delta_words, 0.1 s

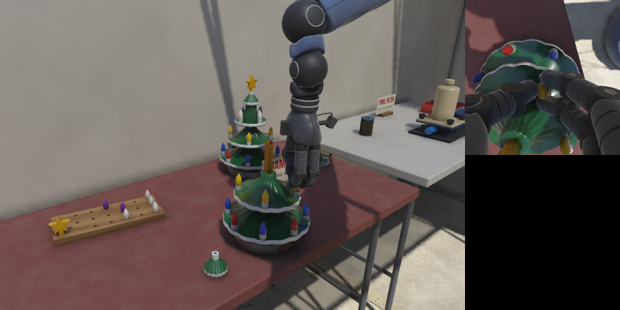R 151 367 761, -2 100 6, 25 7 -97, 0, tips 0 -16 176, 15 7 176, -15 4 175. Base. Camera 1268, 0 37 93, 100 0 0

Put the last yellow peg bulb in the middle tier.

R down 1t500506498i500496499m500500501 B500500500
